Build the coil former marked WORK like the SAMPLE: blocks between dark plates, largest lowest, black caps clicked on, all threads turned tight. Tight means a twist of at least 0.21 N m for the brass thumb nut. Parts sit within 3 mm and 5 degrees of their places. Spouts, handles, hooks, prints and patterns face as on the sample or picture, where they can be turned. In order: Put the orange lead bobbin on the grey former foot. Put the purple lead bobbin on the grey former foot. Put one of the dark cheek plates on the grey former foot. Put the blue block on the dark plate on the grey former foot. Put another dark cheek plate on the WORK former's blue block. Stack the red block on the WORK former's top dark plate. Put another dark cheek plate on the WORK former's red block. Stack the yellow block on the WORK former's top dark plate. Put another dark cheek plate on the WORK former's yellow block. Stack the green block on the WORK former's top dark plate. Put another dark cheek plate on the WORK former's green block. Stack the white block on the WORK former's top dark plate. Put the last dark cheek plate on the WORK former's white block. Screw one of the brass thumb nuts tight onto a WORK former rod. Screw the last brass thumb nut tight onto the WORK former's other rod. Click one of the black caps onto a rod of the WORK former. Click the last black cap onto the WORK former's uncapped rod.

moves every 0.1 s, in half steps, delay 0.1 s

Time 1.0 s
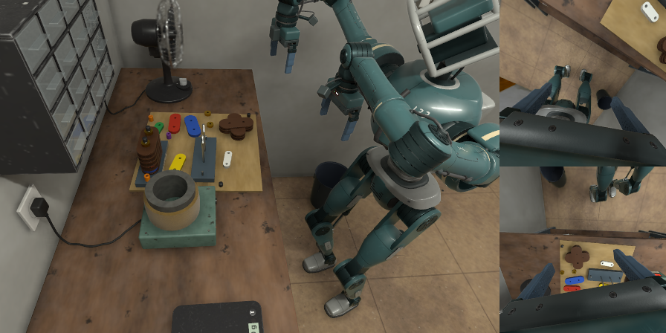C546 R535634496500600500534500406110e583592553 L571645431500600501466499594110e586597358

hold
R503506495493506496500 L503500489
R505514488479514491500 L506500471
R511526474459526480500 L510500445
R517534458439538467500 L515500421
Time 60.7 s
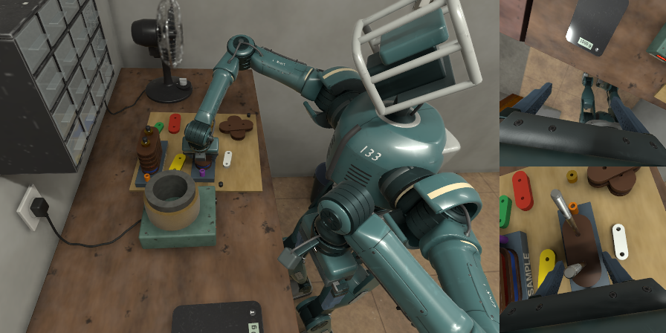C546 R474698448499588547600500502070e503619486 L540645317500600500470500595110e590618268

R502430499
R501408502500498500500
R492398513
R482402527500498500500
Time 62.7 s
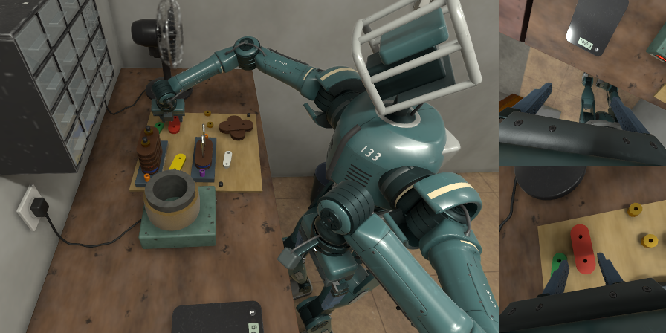C546 R440701497497588547600499508053e508627497 L540645317500600500470500595110e590617268

hold
R500500500
hold
hold
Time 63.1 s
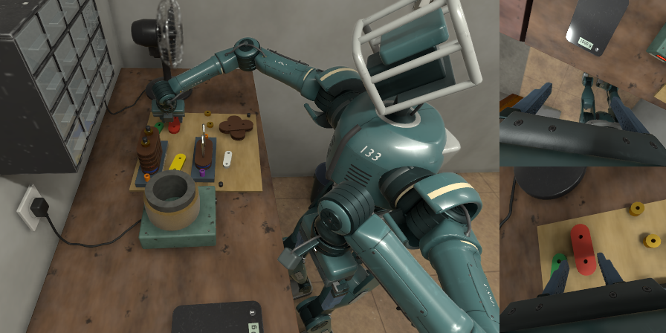C546 R440701497496588547600500508053e508627497 L540645317500600500470500595110e590618268

hold
R500510500
R503520501
R503528503
R501530504500502500500
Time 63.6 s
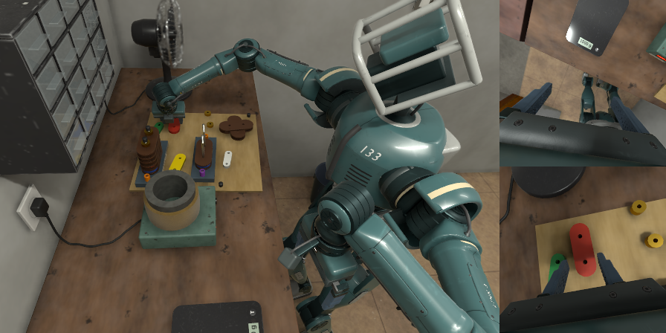C546 R440704497496588547600500508053e508628497 L540645317500600500470500595110e590617268

R501528502
R500522500
R500512500
hold
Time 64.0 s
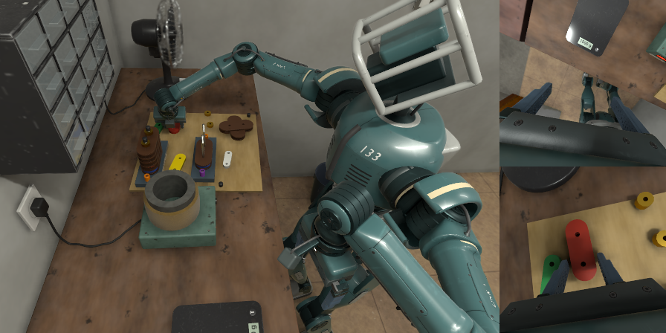C546 R440709498497588547600500507053e507630496 L540645317500600500470500595110e590617268

R499500498
R499500498500500500460
R500500500500500500460
R500500500500500500460
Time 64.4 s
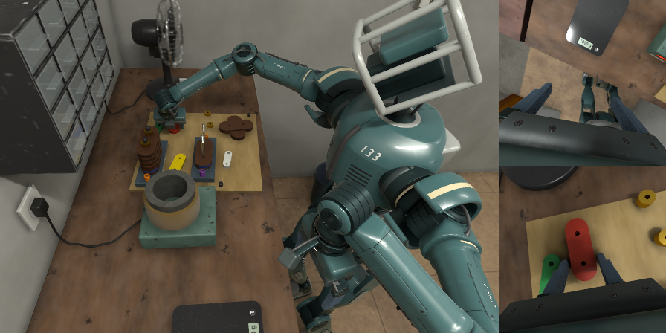C546 R440709498497588547600500507053e507630495 L540645317500600500470500595110e590617268

hold
R500500500
R500500500500500500460
R500500500500500500490
R500500500500500500490
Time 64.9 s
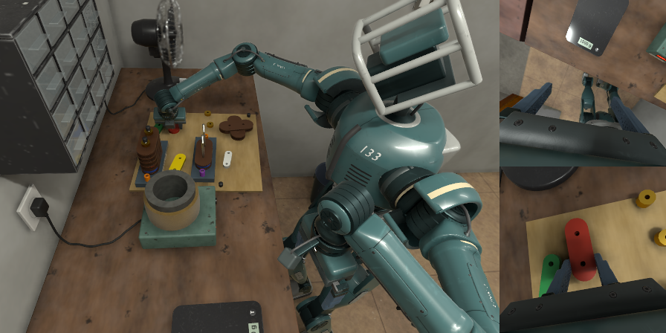C546 R440709497497588547600500507043e507630495 L540645317500600500470500595110e590617268

R500500500500500500490
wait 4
R503484497
R509464489
R523442469
R538430449500502500500
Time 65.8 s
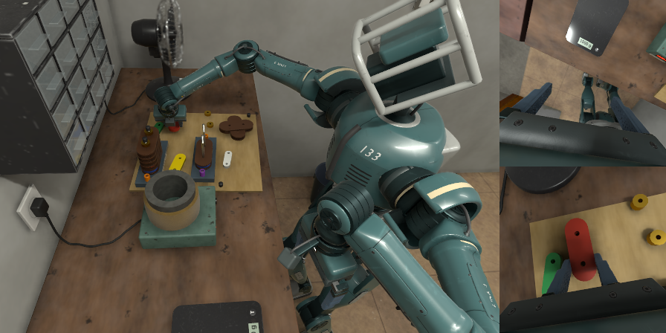C546 R442702494496588547600500507043e509627498 L540645317500600500470500595110e590617268

R543422439
R544422437
R544422437501502497500e506464500
R544422437e502462493
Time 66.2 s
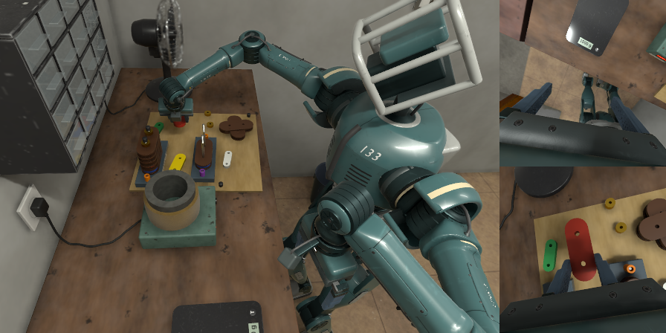C546 R453683479497588547600500506043e512620500 L540645317500600500470500595110e590618268

R543420435500502500500
R545422434500504500500
R550432428
R554448423
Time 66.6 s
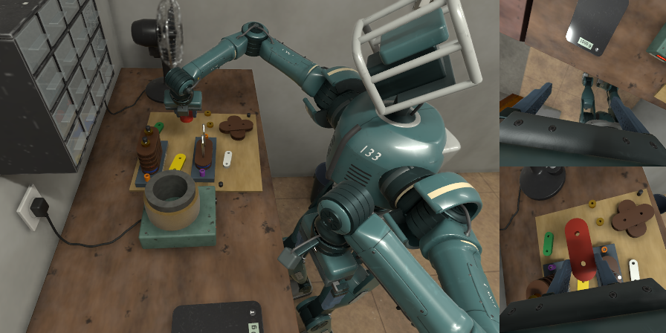C546 R463668464497588547600501505043e512613498 L540645317500600500470500595110e590617268

R555478418e486466465
R555504420499502498500e484466459
R542518437500504500500
R528522459
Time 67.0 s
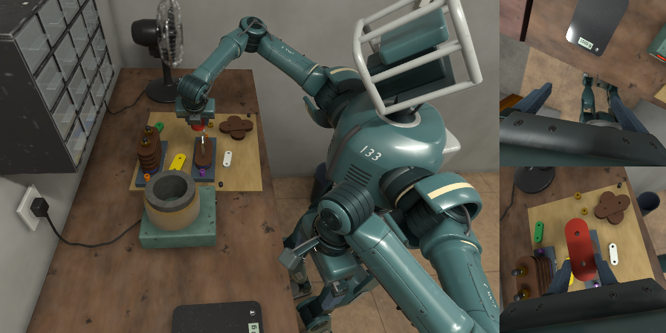C546 R472668450498588547600501503043e509608491 L540645317500600500470500595110e590617268

R513516481
R504506494499500498500
hold
hold
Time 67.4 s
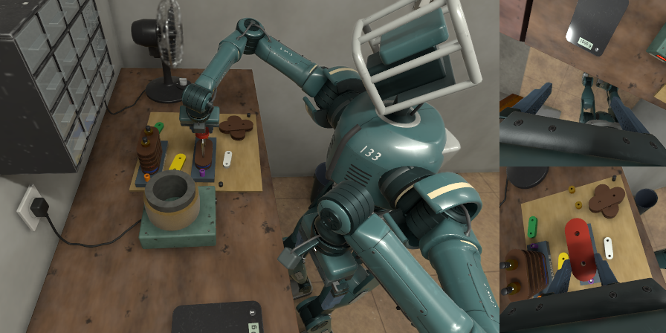C546 R474670448499588547600500503043e507608489 L540645317500600500470500595110e590617268

R498510501
R498522501
R498538501
R500546500
